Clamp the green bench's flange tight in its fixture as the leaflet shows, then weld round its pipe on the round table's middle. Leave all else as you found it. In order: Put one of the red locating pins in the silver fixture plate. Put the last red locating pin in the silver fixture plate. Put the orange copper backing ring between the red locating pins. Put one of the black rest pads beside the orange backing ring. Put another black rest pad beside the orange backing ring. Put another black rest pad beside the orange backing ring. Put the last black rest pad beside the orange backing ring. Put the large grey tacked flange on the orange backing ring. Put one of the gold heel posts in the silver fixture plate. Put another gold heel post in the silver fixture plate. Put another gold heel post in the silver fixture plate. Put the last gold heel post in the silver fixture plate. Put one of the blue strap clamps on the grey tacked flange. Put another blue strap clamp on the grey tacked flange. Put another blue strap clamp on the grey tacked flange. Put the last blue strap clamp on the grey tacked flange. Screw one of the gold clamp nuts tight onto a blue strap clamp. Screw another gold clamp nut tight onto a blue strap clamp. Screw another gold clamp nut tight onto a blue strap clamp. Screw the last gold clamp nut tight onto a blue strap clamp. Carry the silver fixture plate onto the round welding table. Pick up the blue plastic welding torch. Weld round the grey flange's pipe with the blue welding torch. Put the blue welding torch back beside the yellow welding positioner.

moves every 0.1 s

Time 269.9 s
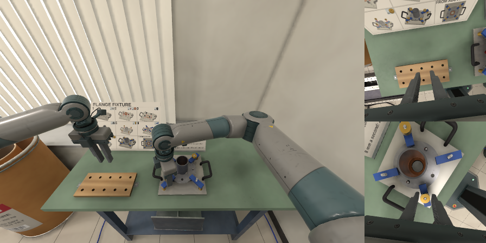C536 R483636323500600500547500412036e567568337 L414615334500600500600500500029e347560284 E500535

R501499499500425500500
R501499499500425500500
R501499499500425500500
R501499499500425500500
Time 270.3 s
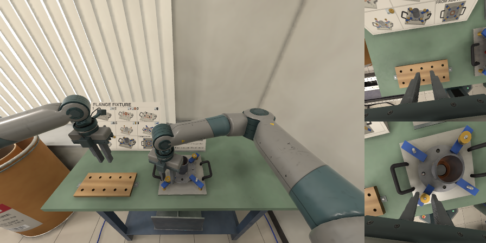C536 R483636323500600500597500475036e567566338 L414615334500600500600500500029e347560284 E500535

R501499499500425500500
R501499499500425500500
R501499499500426500500
R501499499500426500500e499489501
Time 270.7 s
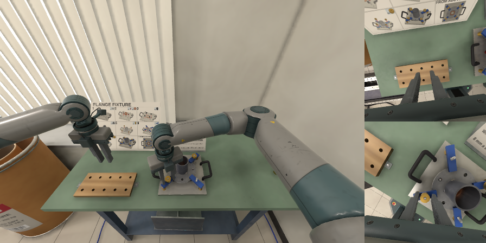C536 R483636323500600500584500554036e567564338 L414615334500600500600500500029e347560284 E500535

R501499499500425500495
R501499499500425500500
R501499499500429500500
R501499499500448500500
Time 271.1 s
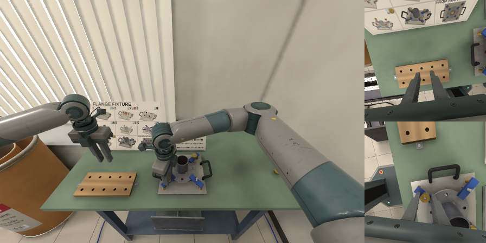C536 R483635323500600500520500598031e566560338 L414615334500600500600500500029e347560284 E500535

hold
hold
hold
hold
hold
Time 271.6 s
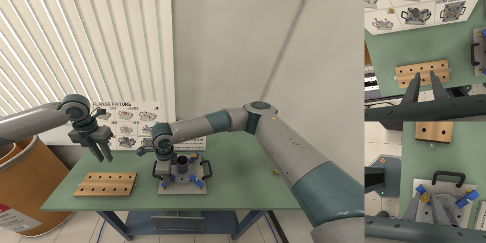C536 R483635323500600500503500600031e566559338 L414615334500600500600500500029e347560284 E500535

R501499499500522500485
R501500499500545500500
R501500499500565500500
R501500499500572500500
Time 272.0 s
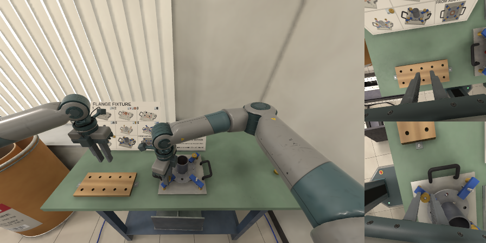C536 R483635323500600500539500592027e566560338 L414615334500600500600500500029e347560284 E500535

R501500499500574500500
R501500499500575500500
R501500500500575500500
R501500500500575500500
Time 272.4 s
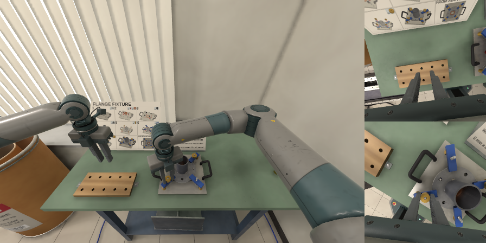C536 R483635323500600500594500535027e566563338 L414615334500600500600500500029e347560284 E500535

R501500500500575500500
R501500500500575500500
R501500500500575500500
R502500500500575500500
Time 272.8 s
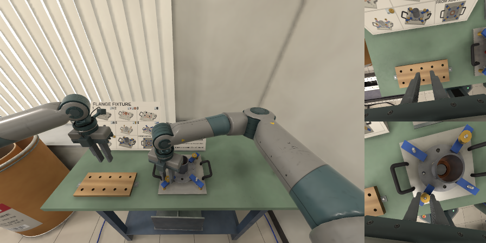C536 R483635323500600500589500455027e567565338 L414615334500600500600500500029e347560284 E500535

R502500500500575500500
R502500500500574500500
R502500499500574500500
R502500499500575500500
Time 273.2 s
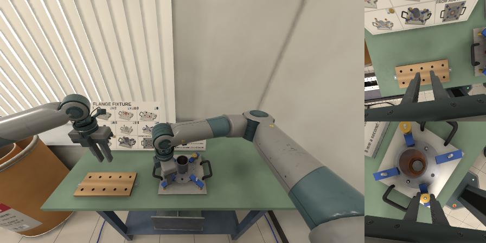C536 R483635323499600500528500404027e567568338 L414615334500600500600500500029e347560284 E500535

R502500499500575500500
R502500499500575500500
R502500499500575500500
R502500499500575500500e498509498
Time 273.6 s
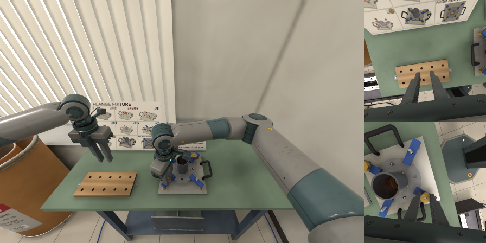C536 R483635323500600501449500414027e567571337 L414615334500600500600500500029e347560284 E500535

R502500499500575500500
R502500499500575500500
R502500499500575500500
R502500499500575500500
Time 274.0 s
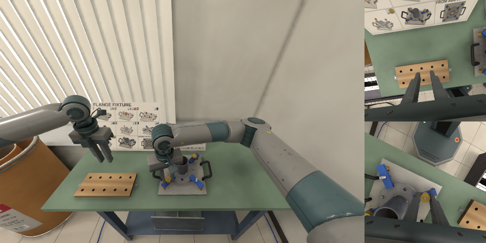C536 R483636324500600501402500479027e566576336 L414615334500600500600500500029e347560284 E500535

R502500498500574500500
R501500498500574500500
R501500498500574500500
R501500498500571500500e499511498
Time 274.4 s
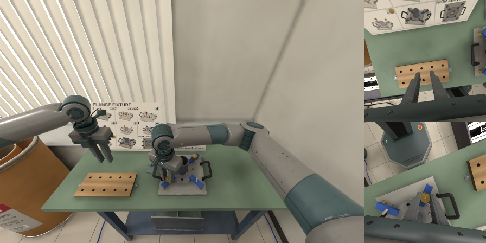C536 R483636323500600500418500557027e566580335 L414615334500600500600500500029e347560284 E500535

R501499499500552500500
R501499499500530500500
hold
hold
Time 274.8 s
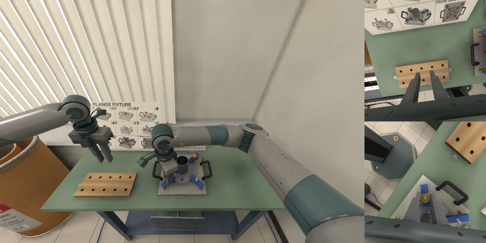C536 R483636323501600500452500587027e566581335 L414615334500600500600500500029e347560284 E500535

hold
hold
R501499499500477500514
R501499499500454500509
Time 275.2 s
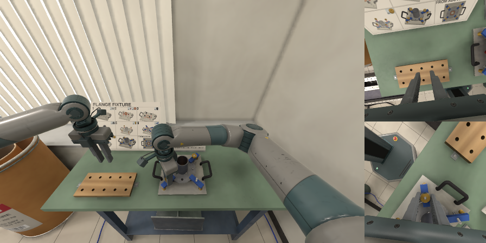C536 R483636323501600500449500586041e566581335 L414615334500600500600500500029e347560284 E500535

R501499499500435500500
R501499499500428501500
R501499499500426501500
R501500499500426500500
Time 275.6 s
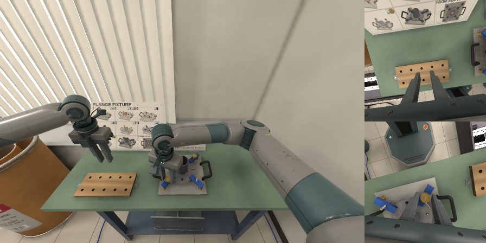C536 R483636323500600500404500529036e566577336 L414615334500600500600500500029e347560284 E500535

R501499499500426500500
R501499499500426500500
R501499499500425500500
R501499499500425500500
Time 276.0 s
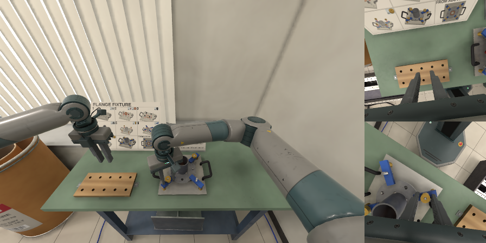C536 R483636323500600500413501450036e566574337 L414615334500600500600500500029e347560284 E500535

R501499499500425500500
R501499499499425500500
R501499499499425500500
R500499499500425501500
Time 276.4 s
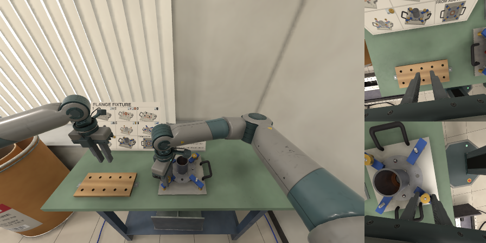C536 R483636323501600500478500402036e566570337 L414615334500600500600500500029e347560284 E500535

R501499499500426501500
R501499499500426500500
R501499499500426500500
R500499499500425500500
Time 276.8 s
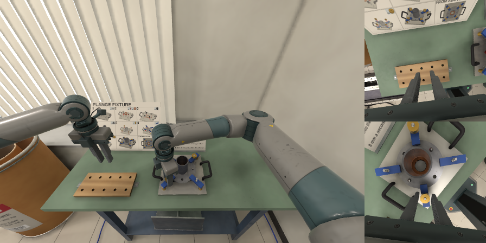C536 R483636323500600500556500417036e566567338 L414615334500600500600500500029e347560284 E500535

R501499499500425500500
R501499499500425500500
R501499499500425500500
R501499499500425500500
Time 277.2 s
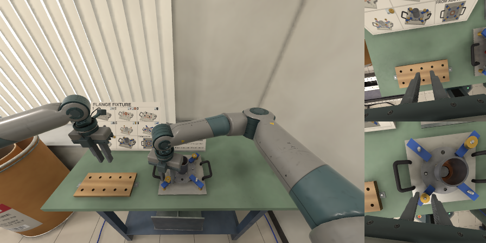C536 R483636323500600500599500485036e566565338 L414615334500600500600500500029e347560284 E500535

R501499499500425500500
R501499499500425500500
R501499499500425500500
R501499499500426500495
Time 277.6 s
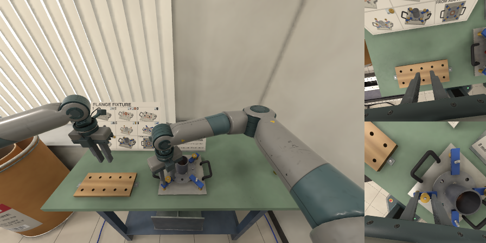C536 R483636323500600500578500563036e566563338 L414615334500600500600500500029e347560284 E500535

R501499499500426500500
R501499499500429500500e497491500
R501499499500448500500 Le500500501
R501499499500470500500
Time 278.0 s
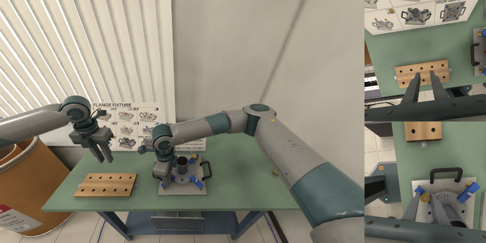C536 R483637323500600500513500599031e566561338 L414616334500600500600500500029e347560284 E500535

hold
hold
hold
hold
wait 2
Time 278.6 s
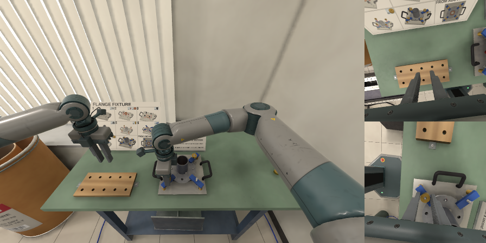C536 R483636323500600499503501600031e566560338 L414615334500600500600500500029e347560284 E500535

R501499499501523500485
R501499499501546500500
R501499499501565500500e501502500
R501499499500572500500
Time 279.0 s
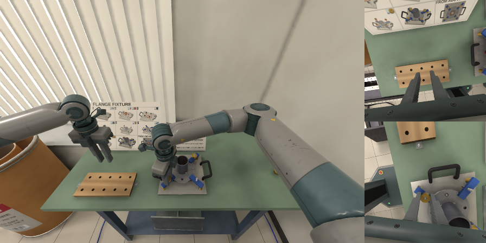C536 R483636323500600500539500592026e566561338 L414615334500600500600500500029e347560284 E500535

R501499499500574500500
R501499499500575500500
R501499499500575500500
R501499500500575500500
